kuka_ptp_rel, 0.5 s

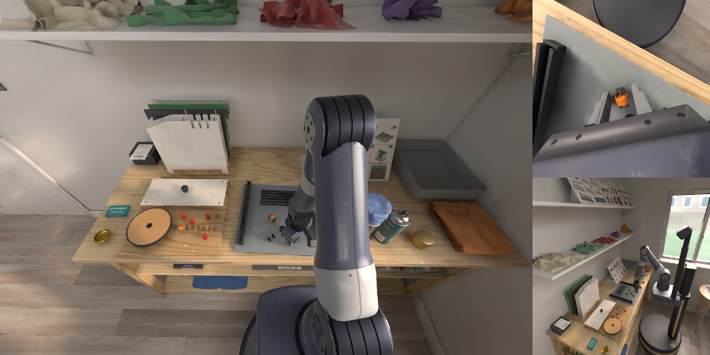R joints -8 48 117 0 16 -33, 365 45 29, -1 0 -100, -67 75 0, 38. Torso joints 583. Base. Head 0 49. Camera 20 154 786, 66 0 -75, 0 -100 0

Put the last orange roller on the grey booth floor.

PTP_REL {A1 -6.52, A2 -4.72, A3 -2.48, A4 0.28, A5 7.86, A6 1.82}
GRIP(34.7)
